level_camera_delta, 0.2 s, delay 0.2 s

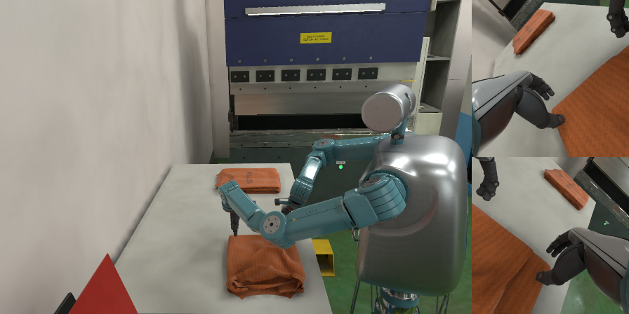R 180 753 1206, -10 98 -15, -7 14 99, 48, tips 15 15 125, 21 78 126, 4 78 125. L -24 753 1206, 0 99 -14, 1 -14 -99, 47, tips 15 -16 124, 21 -78 125, 4 -78 125. Base. Camera 811, -1 34 94, 100 3 0

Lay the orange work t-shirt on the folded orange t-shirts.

R500532500500499500501t500500500i500500500m500500500 L500531500501500501501t500500500i500500500m500500500 B500500500
